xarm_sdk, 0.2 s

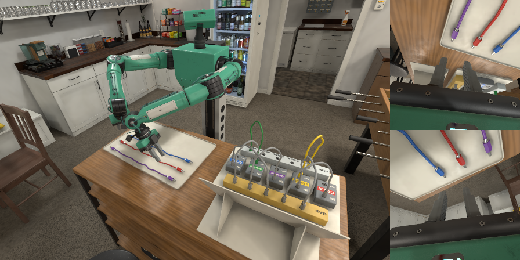R 645 -183 143, -18 -45 -87, 93 -36 0, 30. L 724 196 146, -9 48 -87, -98 -19 0, 30. Base. Camera 1184 752 775, -66 -49 -57, -56 82 -5
right.set_servo_cartesian([644.5, -182.6, 143.1, -179.7, 29.1, 69.1])
right.set_gripper_position(228)
left.set_servo_cartesian([724.1, 196.3, 146.2, 179.9, 29.0, -79.3])
left.set_gripper_position(228)
base.move(0.0, 0.0, 0.0)

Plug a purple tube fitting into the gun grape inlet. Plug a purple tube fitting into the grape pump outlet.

right.set_servo_cartesian([666.3, -194.9, 121.2, -180.3, 35.8, 74.8])
left.set_servo_cartesian([724.5, 209.0, 125.2, 180.1, 35.6, -82.2])
base.move(0.1, -0.2, 0.0)
